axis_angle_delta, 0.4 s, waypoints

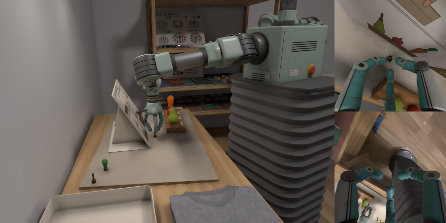R 348 -259 1140, 0 0 -100, -98 17 0, 35, tips 0 -26 132, 22 13 132, -22 13 133. L 379 445 856, 0 0 -100, 71 71 0, 26, tips 0 21 146, 18 -10 147, -18 -11 146. Base. Camera -647 893 1306, 85 -43 -30, -46 -89 -3

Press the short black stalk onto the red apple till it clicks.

right position: 0.0 0.0 0.0; gripper: 3.5; thumb: 0.0 0.1 0.0; index: 0.1 -0.1 0.0; middle: 0.0 0.0 0.0
left position: 0.0 0.0 -2.1; rotation: 0.15 -0.94 0.30 0.1; gripper: 2.6; thumb: 0.0 0.0 0.0; index: 0.0 0.0 0.0; middle: 0.0 0.0 0.0
base: 0.0 0.0 0.0
